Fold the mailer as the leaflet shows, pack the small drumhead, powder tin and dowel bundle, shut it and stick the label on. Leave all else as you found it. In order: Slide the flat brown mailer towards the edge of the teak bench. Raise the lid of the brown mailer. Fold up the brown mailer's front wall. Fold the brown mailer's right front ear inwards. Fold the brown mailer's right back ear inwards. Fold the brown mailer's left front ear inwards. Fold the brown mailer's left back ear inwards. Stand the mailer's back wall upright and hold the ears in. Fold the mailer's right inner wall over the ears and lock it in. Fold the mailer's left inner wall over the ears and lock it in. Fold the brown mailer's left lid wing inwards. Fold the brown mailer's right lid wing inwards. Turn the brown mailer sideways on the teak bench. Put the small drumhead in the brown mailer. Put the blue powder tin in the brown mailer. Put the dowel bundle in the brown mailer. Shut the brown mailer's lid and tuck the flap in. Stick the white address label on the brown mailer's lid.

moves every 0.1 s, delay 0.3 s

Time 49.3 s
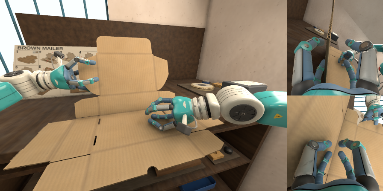C520 R509543323415536538505434575026t500480623i519500623m500519623r480500623e619518273 L455514347594489531495402482065t500539623i540500623m500461624r461500623e400530260 E495521

Rr482500503
hold
hold
L500500501
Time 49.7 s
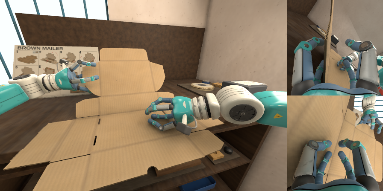C520 R509543323415536538505434575026t500480623i519500623m500519623r480500623e619518273 L454515351593488534490401492066t500539623i540500623m500460623r461500623e400530261 E495521

Rt500494502r482500504 L501501502
hold
Rr483500503
Rt500496501
Rt500497500r484500503
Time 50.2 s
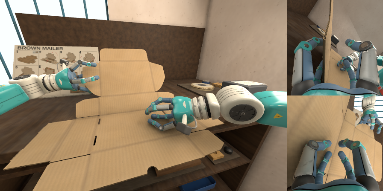C520 R509543323415536538505434575027t500479624i519500623m500519623r479500624e619518273 L454516351593488534490401492066t500539623i540500623m500460623r461500623e401530261 E495521

R500499501500500500500
Rt500498500
Rt500500499r486500502
Rt500504499r491500501
Rr493500500
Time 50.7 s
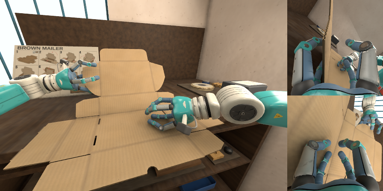C520 R509542323415537537504434575029t500477624i519500623m500519623r478500625e619518273 L454516351593488534490401492066t500539623i540500623m500460623r461500623e401530261 E495521

Rr495500500 Lm500501500
R500499500500500500500r496500500
Rr497500501 L500499499
Rr498500500
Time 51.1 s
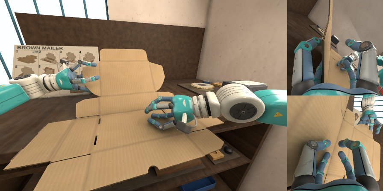C520 R508542323415536538505433574027t500479623i519500623m500519623r474500625e619518273 L454516351593488534490401492066t500539623i540500623m500460623r461500623e401529261 E495521

Rr501500500
Rt500498500i503500500m500503500r499500499 L499499499
R500499499t500490500i511500501m500511501r491500499 L485499493
Rt500482500i519500500m500519500r480500498 L464499485500498500500
Rt500476500i525500500m500525500r468500497 L456499479501498503500
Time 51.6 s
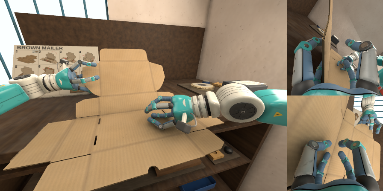C520 R508542324415536538505433574027t500479623i520500623m500520623r474500624e619518273 L454516351593488534490401492066t500539623i540500623m500460623r461500623e401529261 E495521

Rt500477500i524500500m500524500r461500495 L462497477504499507500
Rt500483500r463500494 L478495479508501513500
Rt500485499r467500493 L492495482512504520500
R504504499498501499500t500486498r471500493 L501495484514505525500
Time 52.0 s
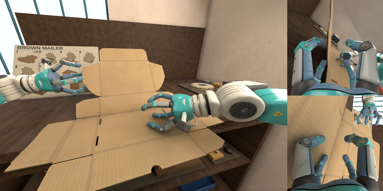C520 R508540323414535538505433574066t500460624i540500624m500540624r462500623e619518273 L440516345593491536494401491066t500539623i540500623m500460623r461500623e394530255 E495521

R506499496497502499500t500487499r473500494 L504493484514505526500
R508491489497500499500t500488499r475500495 L506493483514505526500
R508482482498498500500 L506493482515505526500
R504479477496497502500t500501500r487500497 L506493481515505526500
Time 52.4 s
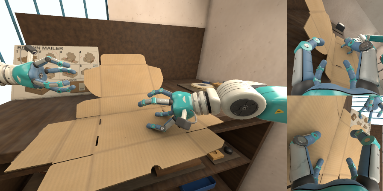C520 R508538323415535538506433574092t500447623i552500624m500552624r443500620e619518272 L437514336593517531527408471066t500539623i540500623m500460623r461500623e381523249 E495521

R500482474492497505500t500506501r509500504 L505492481514504525500
R499487474489498507500t500506501r520500506 L514496485505502525500
R498491474487498508500t500504501r520500505 L526502491494498524500
R497494473486498509500t500502500 L533505495488495524500e509473535
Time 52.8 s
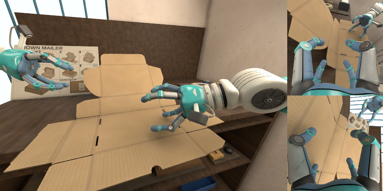C520 R510531314412535533504438578096t500443623i552500623m500552623r426500618e624514270 L439512328583546532556433451066t500539623i540500623m500460623r461500623e373514247 E495521

R496495473487498508500r506500501 L533506496487494524500e519475542
R496495473487498508500 L533505496487493524500
R496494473487499508500 L534506496487493524500
R497495473487499508500r501500500 L534506496486493524500
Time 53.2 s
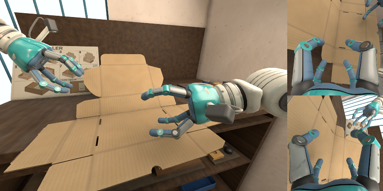C520 R509529302408530524509455589092t500447623i552500623m500552623r445500623e626516266 L451515325560576527579452462066t500539623i540500623m500460623r461500623e375502260 E495521

R497495473486498509500 L534506495486493524500
R496495473486498509500 L533506495487494524500
R496495473487498508500 L532508496487494523500e556474532
R496497474487498508500 L524522499491495518500e542477521
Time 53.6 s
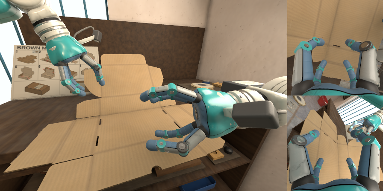C520 R507527292405524518511473596092t500447623i552500623m500552623r446500623e626520262 L463518324531594515593473477066t500539623i540500623m500460623r461500623e388494276 E495521

R497502478487498508500 L513541502496497510500e522496508
R497512483491499505500 L503549504498499503500
R498525489 L500545503
R499533494 L500533502
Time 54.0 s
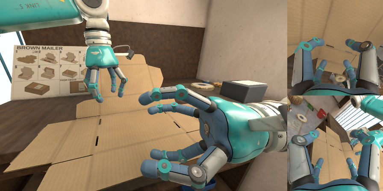C520 R505526281402515512511494599092t500447623i552500623m500552623r447500623e627523256 L474526323501600501599499487066t500539623i540500623m500460623r461500623e409484289 E495521

R499535497 L500522500
R500525499 L500516500
L500515499
L500513499
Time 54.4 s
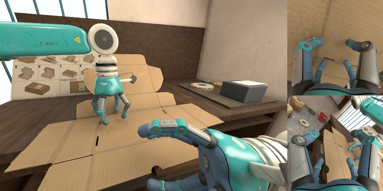C520 R505539277401512511511500599092t500447623i552500623m500552623r447500623e627522257 L474545324500600500599500488066t500539623i540500623m500460623r461500623e412492288 E495521

hold
hold
Lt500501500i501500501
R500499501 Lm500500501r500500501
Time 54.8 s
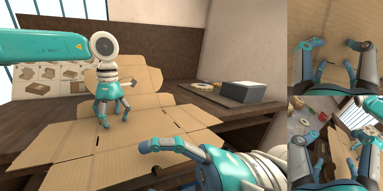C520 R505542277401513511511499599092t500447623i552500623m500552623r447500623e627521260 L474546325500600501599500488066t500539623i539500623m500460623r460500622e412492289 E495521

R500499502
hold
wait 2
R500499512500498500500 Lr500500502
R500498523500497500500 Lt500501501i502500502
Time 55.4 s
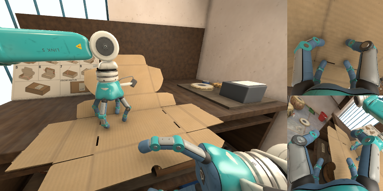C520 R505542277401513511511499599092t500447623i552500623m500552623r447500623e627521260 L474546325500600501599500488066t500539623i539500623m500460623r460500622e412492289 E495521

R499494526 L500513499
R497488519
R497480512 L500513498
R498473508 Lm500500501
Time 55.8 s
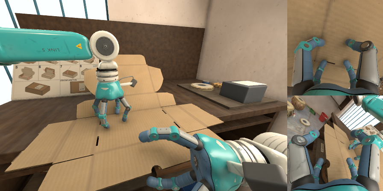C520 R505541285401512508508499600092t500447623i552500623m500552623r447500623e625509274 L474546325500600501599500488066t500540623i539500623m500460623r460500623e412492289 E495521

R496471510500500499500 Li503500501r501500502
R492472512500500497500
R489474516501500495500r506500501
R489478521501502492500 Li503500501
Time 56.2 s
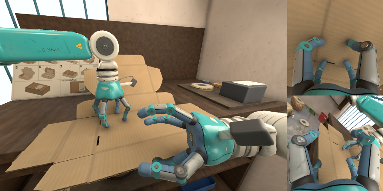C520 R504532289401514508509501600092t500447623i552500623m500552623r443500622e625508274 L474546325500600501599500488066t500539623i539500623m500460623r460500623e412492289 E495521

R487483526500504491500r511500502 Lt500502500
R487490529500506491500r512500502
R487495530500507491500r513500501
R487500529500506492500r513500501
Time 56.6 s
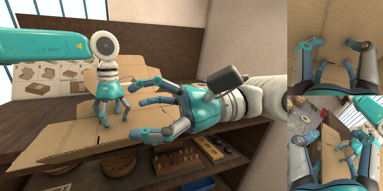C520 R500524296404525510511501599092t500447623i552500623m500552623r441500622e620517273 L474546325500600501599500488066t500540624i540500623m500460623r461500623e412492289 E495521

R488506528500506492500 Lt500499499r500500501
R489510525500505493500r509500501
R493508516500503496500 Lt500499500
Rr502500500
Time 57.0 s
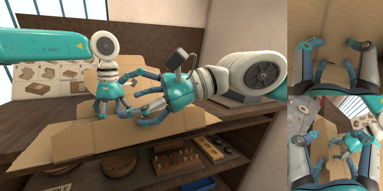C520 R495524307409537518519501598092t500447623i552500623m500552623r451500623e611518279 L474546325500600501599500488067t500541623i540500623m500460623r461500623e412492289 E495521

Rr501500500
R499500503r499500500
R499500503501500500500r497500500
Rr495500500 Lm500501500
